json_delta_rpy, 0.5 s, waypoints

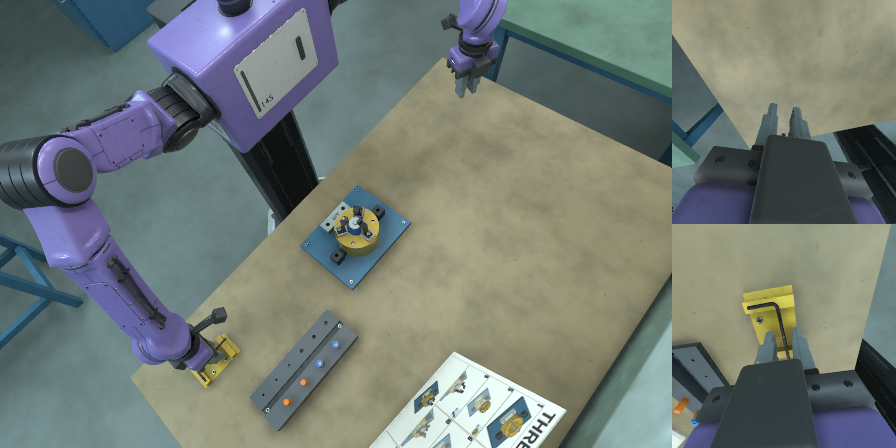R 333 -538 23, 0 0 -100, -100 -2 0, 24. L 401 309 131, 0 0 -100, -46 -89 0, 20. Base. Camera 715 -342 898, -38 22 -90, 74 66 -15

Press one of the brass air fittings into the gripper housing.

{"right": {"position": {"x": 14.4, "y": 13.0, "z": 41.4}, "rotation": {"roll": 0.0, "pitch": 0.0, "yaw": 4.2}, "grip": 0.34}, "base": {"forward": -0.1, "left": 0.0, "turn_left": 0.0}}
